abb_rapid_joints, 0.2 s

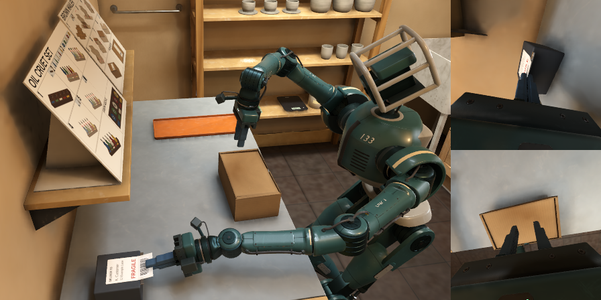R joints 127 13 -105 72 -62 92 55, 509 -46 1059, 15 0 -99, 0 -100 0, 32. L joints 85 30 -93 47 -160 15 -17, 821 297 932, 98 -4 -21, -21 1 -98, 0. Torso joints 264. Base. Camera 804 982 1728, -20 -81 -55, -98 22 3
T_ROB_R: MoveAbsJ [126.8,13.2,-104.8,71.6,-61.7,92.1,55.3], vmax, fine, tool0;
T_ROB_R: g_MoveTo 32.2;
T_ROB_L: MoveAbsJ [84.9,30.4,-93.3,46.6,-159.9,14.8,-16.9], vmax, fine, tool0;
T_ROB_L: g_MoveTo 0.0;
Set_torso [263.5];
Set_base [0.0,0.0,0.0];

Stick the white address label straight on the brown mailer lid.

T_ROB_R: MoveAbsJ [127.0,13.3,-104.7,71.9,-61.6,92.2,55.5], vmax, fine, tool0;
T_ROB_L: MoveAbsJ [85.5,33.0,-93.4,51.6,-159.5,17.3,-17.0], vmax, fine, tool0;
